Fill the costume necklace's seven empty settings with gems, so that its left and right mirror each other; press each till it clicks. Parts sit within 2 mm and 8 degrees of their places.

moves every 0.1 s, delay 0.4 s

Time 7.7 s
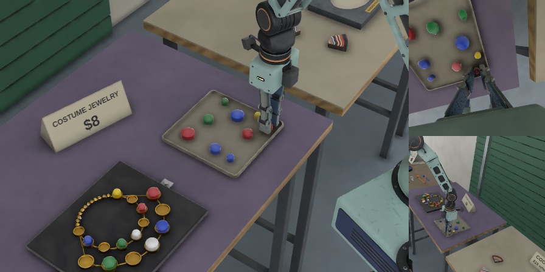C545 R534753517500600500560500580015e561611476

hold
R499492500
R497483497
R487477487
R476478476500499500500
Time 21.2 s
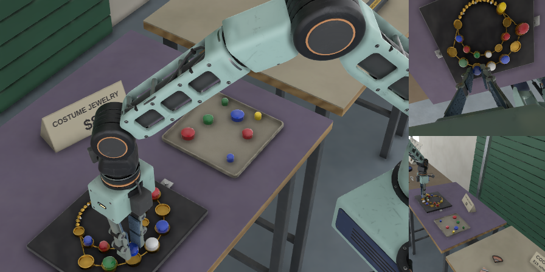C545 R466743426500600500560500580022e538622429

R500507500
R500508500
R500511500
R500516500
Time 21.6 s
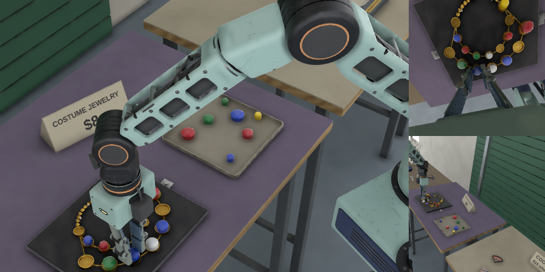C545 R466748426500600500560500580022e535624428

R500517500
R500515500
R500510500
R500504500
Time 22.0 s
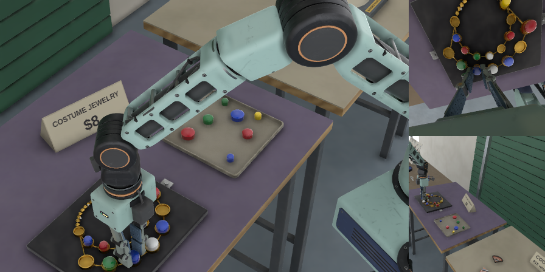C545 R466749426499600500560501580022e535625429

R500500500
R500497500
R500496500
hold
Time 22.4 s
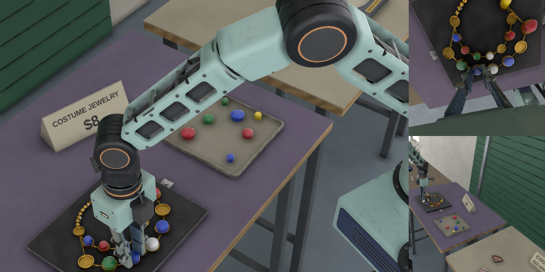C545 R466749426500600500560500580022e535625429

hold
R500496500500500500510
R500496500500500500506
hold
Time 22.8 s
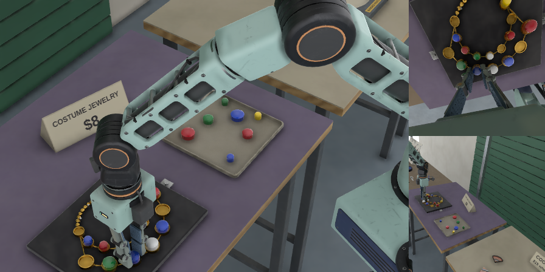C545 R466749426500600500560500580022e535625429

hold
R500497500
R500489500
R506482508500501500497
R516481521500502500500
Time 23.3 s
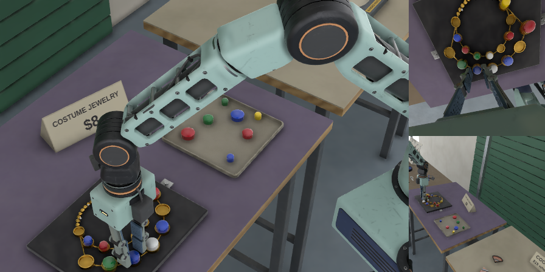C545 R466748426500600500560501580028e535624429

R525483534500502500500
R529488540500503500500
R531493543500503499500
R531497543500503499500
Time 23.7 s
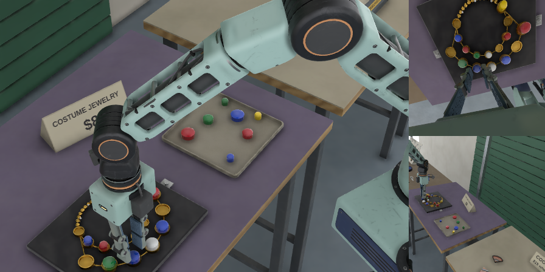C545 R468743428500600500561500579025e540619431

R531499543500503499500
R531499542501503499500
R531501543501503500500
R531503542500503500500
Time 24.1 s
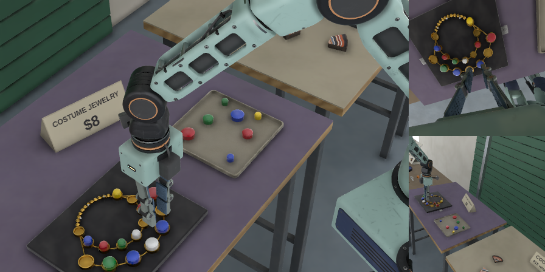C545 R480738447499600500564501577025e548611440

R531505543500504499500
R530506543500504499500
R530509541500503500500e503500514
R529514539501502500500e500502515
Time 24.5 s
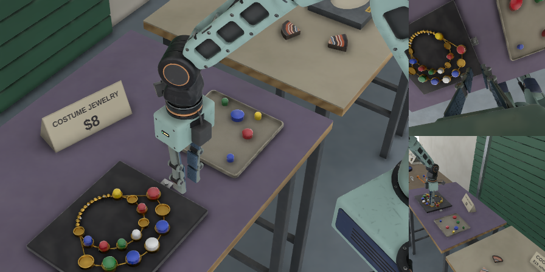C545 R493738466499600500567501574025e555607448

R523517531501502499500e496505516
R514517520500503499500
R507513509
R502505502501501500500
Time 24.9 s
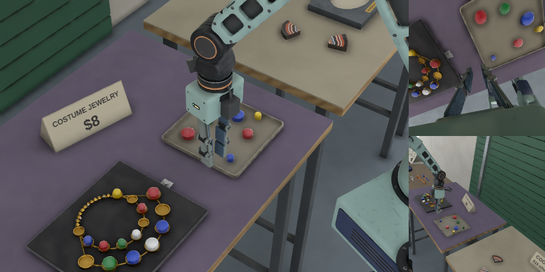C545 R506742485499600499571501570025e557607455

hold
hold
hold
R499507500
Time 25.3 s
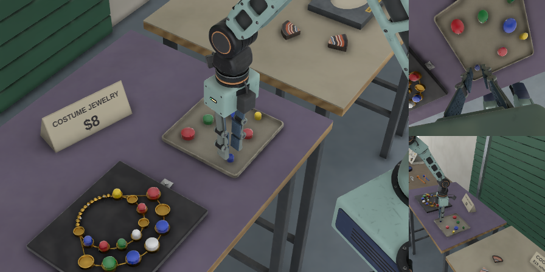C545 R512748493500600499573500568025e554609459

R499513501
R500512501
R500508500
R501505500
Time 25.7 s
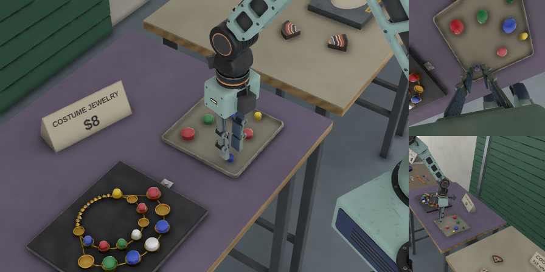C545 R511748493500600500573500568025e554610459

R500502500
hold
R500499500500500500474
hold
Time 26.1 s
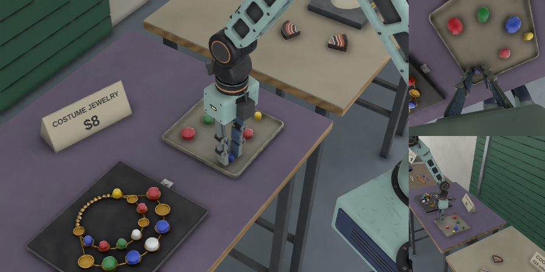C545 R511753493500600500573500568025e551612461

R500500500
hold
hold
hold
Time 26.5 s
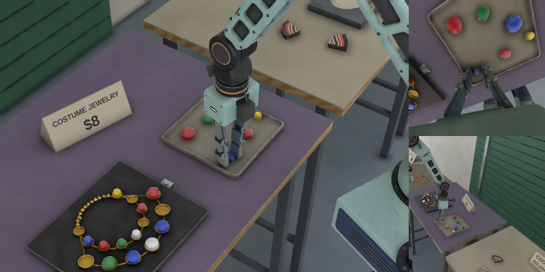C545 R511753493500600500573500568021e551612461

hold
hold
R500492500500502500500
R497483498500503500500
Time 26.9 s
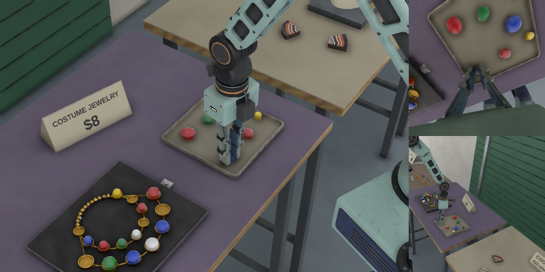C545 R511753493500600500573500568014e551612461

R487475492500504500500
R474472485500505500500
R464477478500505499500
R457484475500505500500
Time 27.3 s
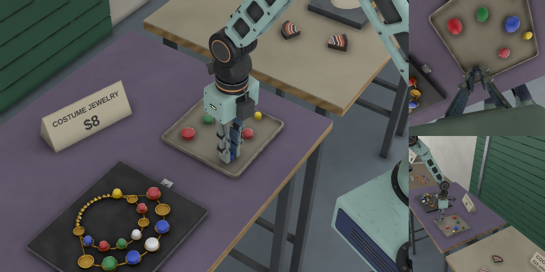C545 R510748492500600500575500566014e553610459

R454491473500505500500
R454495472500506500500
R454500472500506501500
R454502472500505501500
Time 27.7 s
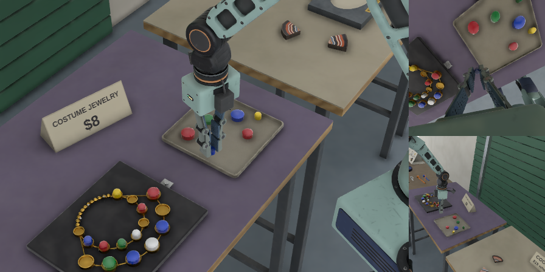C545 R494739482500600500580500559014e552609452

R455506473500505501500
R459509476500505501500e475522486
R469511482500504501500
R481511489500503501500
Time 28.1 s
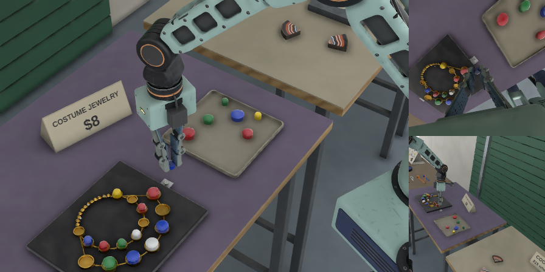C545 R476738470501600500585499553014e542616446

R492506495499502501500
hold
hold
hold
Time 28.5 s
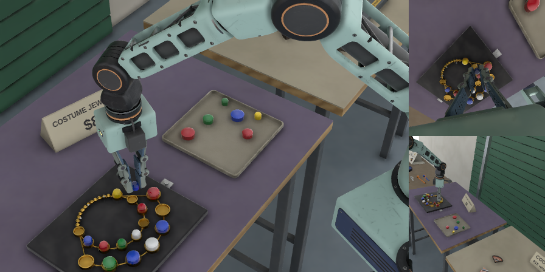C545 R463743461501600501588499548014e533625441

R501508501
R501515502
R500514501
R500509500
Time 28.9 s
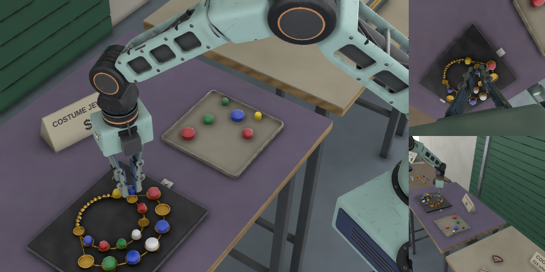C545 R462743461500600500588500547014e533625441

R500507500
R500508500
R501511500
R501515500
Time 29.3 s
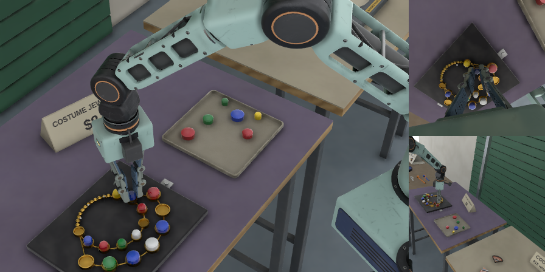C545 R463749461500600500588500547014e531628441

R501516500
R500514500
R500509500
R500503500
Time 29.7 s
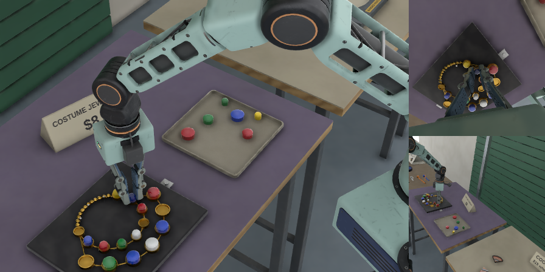C545 R463750462499600500588501547014e530628442

R500499500
R500496500
R500495500
hold
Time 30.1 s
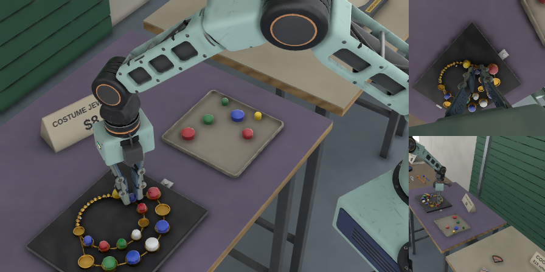C545 R463750462500600500588500547014e530628442

hold
R500495500500500500510
R500495500500500500506
hold
hold
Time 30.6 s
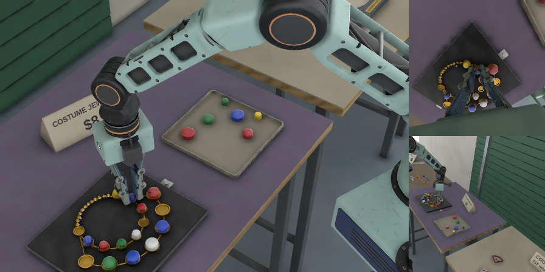C545 R463750462500600500588500547014e531628442

R501497500
R501488500
R506482508500501500513
R515480523500503500500
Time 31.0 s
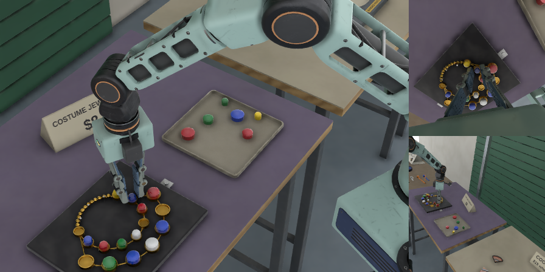C545 R463748461500600500588500547020e531627442

R523484536500504500500
R528488544500505500500
R529494545500505500500
R530497547500505500500
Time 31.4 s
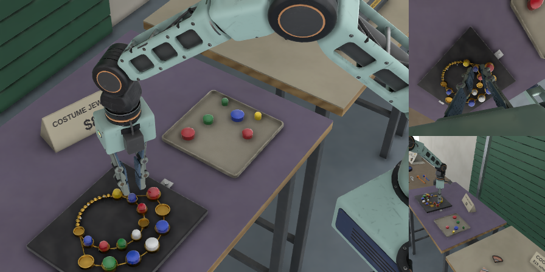C545 R465742466500600500589500545027e535623443

R530499547500505500500
R529501545500506499500e506498517
R529504545500506499500e504501517
R530506546500505500500
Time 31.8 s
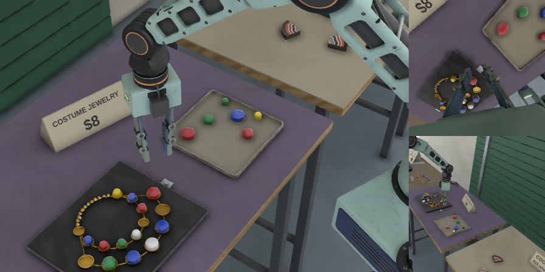C545 R478738486499600500592501539033e541618452

R529510545500505500500
R528514543501505499500
R522518534501505499500
R514518521500505500500
